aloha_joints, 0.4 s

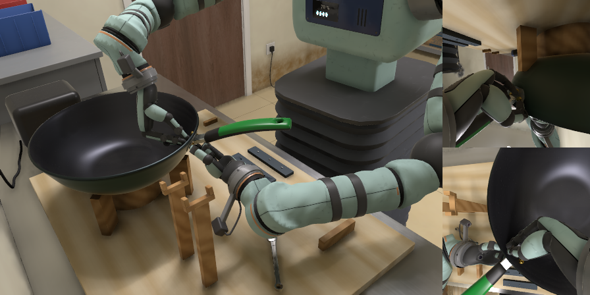R joints 70 40 -56 81 123 -92 128, 507 -32 1018, -42 78 -46, 44 -27 -86, 0, tips 12 35 104, 18 40 105, 3 38 104. L joints 38 22 -34 70 158 -77 151, 497 -21 1008, 35 -77 54, 63 62 47, 6, tips 14 -25 90, 16 -51 91, 6 -37 59. Torso joints 302. Base. Camera 832 484 1397, -52 -65 -56, -75 66 -7
[0.667, 0.377, -0.585, 1.224, 2.758, -1.338, 2.631, 0.07, 0.014, -0.025, 0.090, 0.016, -0.051, 0.091, 0.006, -0.037, 0.059, 1.225, 0.703, -0.981, 1.412, 2.145, -1.601, 2.240, 0.00, 0.012, 0.035, 0.104, 0.018, 0.040, 0.105, 0.003, 0.038, 0.104, 0.302, 0.000, 0.000, 0.000]

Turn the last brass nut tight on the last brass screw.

[0.669, 0.376, -0.585, 1.226, 2.756, -1.335, 2.633, 0.08, 0.014, -0.026, 0.090, 0.015, -0.053, 0.092, 0.006, -0.037, 0.058, 1.224, 0.700, -0.982, 1.411, 2.143, -1.599, 2.239, 0.00, 0.013, 0.040, 0.103, 0.018, 0.037, 0.104, 0.003, 0.038, 0.104, 0.302, 0.000, 0.000, 0.000]
